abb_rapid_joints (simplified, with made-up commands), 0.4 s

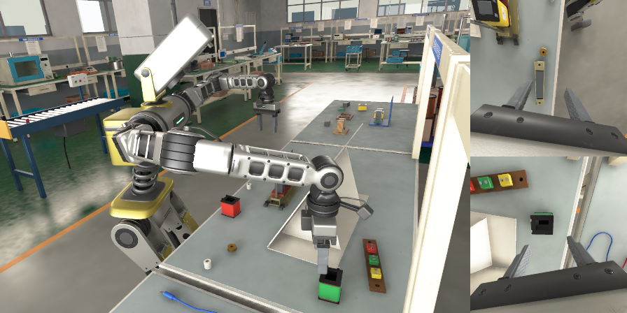R joints 106 46 -124 62 -69 77 11, 543 -390 120, 0 0 -100, -1 -100 0, 71. L joints 122 76 -115 111 99 -93 94, 383 361 192, 1 0 -100, -87 50 -1, 64. Torso joints 385. Base. Camera 467 -997 612, -16 91 -37, 99 15 -6
T_ROB_R: MoveAbsJ [106.0,45.9,-123.5,62.2,-69.2,76.5,10.8], v10, fine, tool0;
T_ROB_R: g_MoveTo 71.0;
T_ROB_L: MoveAbsJ [122.1,75.5,-114.7,111.0,99.4,-92.8,94.1], v10, fine, tool0;
T_ROB_L: g_MoveTo 64.2;
Set_torso [385.3];
Set_base [0.0,0.0,0.0];

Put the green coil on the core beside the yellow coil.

T_ROB_R: MoveAbsJ [100.6,39.5,-123.0,52.9,-67.2,74.4,22.3], v100, fine, tool0;
T_ROB_L: MoveAbsJ [122.2,76.9,-114.5,110.7,99.1,-93.9,92.8], v30, fine, tool0;
Set_base [0.0,-0.1,0.0];
